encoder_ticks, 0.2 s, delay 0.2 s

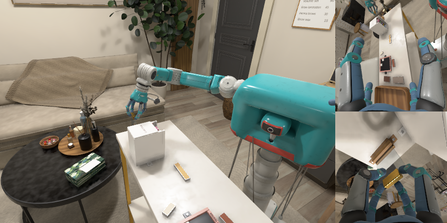R joints 47 86 -22 95 -100 93 -142, 495 -523 142, 34 -11 -93, 88 -30 36, 28, tips 0 -22 123, 29 0 123, 0 19 124, -27 0 123. L joints 70 65 -7 109 -60 89 -100, 388 195 349, 16 -77 -61, -98 -17 -5, 126, tips 0 73 123, 73 0 123, 0 -73 123, -73 0 123. Torso joints 362. Base. Camera 964 146 599, -64 -60 -48, -69 72 1
2588,3023,1794,3132,909,3102,432,28,0,-22,123,29,0,123,0,19,124,-27,0,123,2849,2787,1966,3291,1363,3063,914,126,0,73,123,73,0,123,0,-73,123,-73,0,123,362,0,0,2048

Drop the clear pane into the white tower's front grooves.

2588,3023,1794,3132,909,3102,432,12,0,-15,124,30,0,123,0,10,123,-29,0,123,2849,2787,1966,3291,1363,3063,914,126,0,73,123,73,0,123,0,-73,123,-73,0,123,362,0,0,2048
